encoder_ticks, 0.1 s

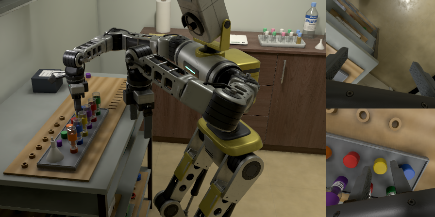R joints 90 50 -90 96 -90 90 49, 471 -244 931, 0 0 -100, -5 -100 0, 34. L joints 110 50 -86 116 110 -101 69, 362 179 1060, 0 0 -100, 0 100 0, 110. Torso joints 381. Base. Camera 687 1117 1607, -35 -82 -45, -92 38 1
3077,2618,1026,3142,1026,3077,2604,34,3302,2612,1065,3373,3305,901,2836,110,381,0,0,2048

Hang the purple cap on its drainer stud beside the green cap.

3105,2642,1043,3148,1048,3114,2604,34,3302,2612,1065,3373,3305,901,2836,110,381,0,0,2048
